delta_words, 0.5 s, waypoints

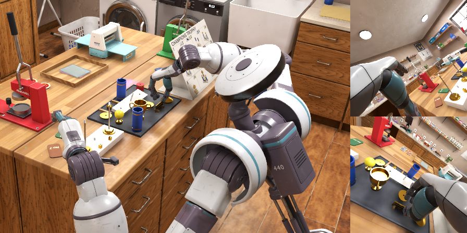R 13 1011 1893, 0 100 1, -88 0 47, 19, tips 22 38 153, 33 78 154, 9 78 154. L -286 858 1271, -38 66 65, 33 75 -57, 119, tips 21 14 152, 30 -130 154, 6 -130 154. Base. Camera 1081, 4 51 86, 100 -8 0

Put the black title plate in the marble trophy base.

R down 27 near 1 close 8t500504500i500496500m500496500 L right 1 tipaway 0i500500500m500500500 B500500500
